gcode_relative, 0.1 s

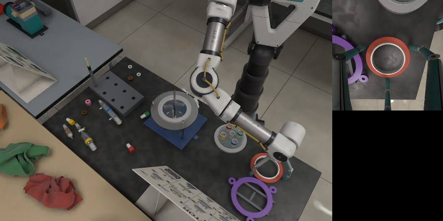R 430 131 16, 0 0 -100, -64 77 0, 151, tips 0 -82 200, 71 41 200, -71 41 200. Base. Camera 988 -135 1130, -53 -19 -82, -30 95 -2

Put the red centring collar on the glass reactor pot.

G91 G1 X0.1 Y0.0 Z-0.4 A0.0 B0.0 C0.0 S151.6
